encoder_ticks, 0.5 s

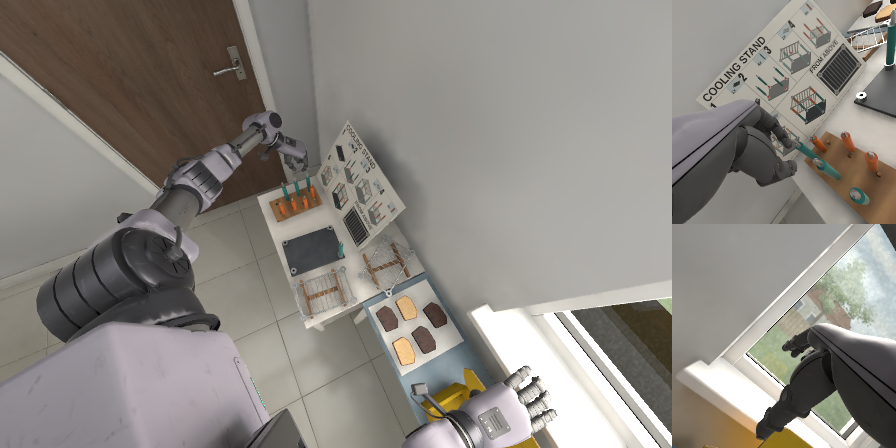R joints -25 3 140 158 40 -165, 427 -211 1128, 62 -24 -74, 75 -7 65, 96, tips 15 -12 123, 26 105 124, 5 106 125, -16 106 122, -40 102 103. L joints 11 53 55 87 -63 -69, 421 633 952, 0 0 -100, -86 50 0, 8, tips 15 -30 124, 22 -63 125, 5 -44 74, -11 -40 66, -27 -38 59. Torso joints 630. Base. Head 55 65. Camera 195 50 1722, 24 35 -90, 82 -57 0
1763,2080,3641,3844,2501,170,96,15,-12,123,26,105,124,5,106,125,-16,106,122,-40,102,103,2179,2647,2677,3038,1333,1262,8,15,-30,124,22,-63,125,5,-44,74,-11,-40,66,-27,-38,59,630,0,0,2048,2678,2783

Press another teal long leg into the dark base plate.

1769,2078,3638,3845,2501,167,96,15,-12,123,26,105,124,5,106,125,-16,106,122,-40,102,103,2188,2644,2671,3033,1330,1260,8,14,-31,124,21,-62,125,5,-44,73,-11,-40,65,-27,-38,59,630,-71,-5,2047,2676,2783
